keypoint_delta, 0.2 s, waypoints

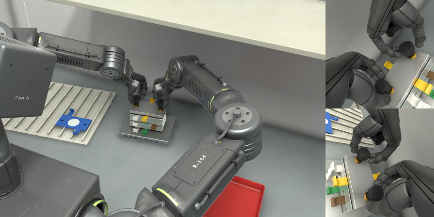R 23 650 854, 1 100 -1, -48 2 88, 29, tips 14 18 105, 20 60 106, 5 59 105, -8 34 49, -18 33 44. L -58 650 871, -1 100 0, -55 -1 -84, 27, tips 10 -19 104, 20 -59 105, 5 -58 105, -8 -33 48, -18 -34 43. Base. Camera 1575, 2 62 78, 100 -4 0

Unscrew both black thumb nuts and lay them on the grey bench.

R501500499469500491519499512t500500500i500501500m500500500r500500502l501500502 L498499501481501518522500484t500500500i500500500m500500500l500500500 B500500500
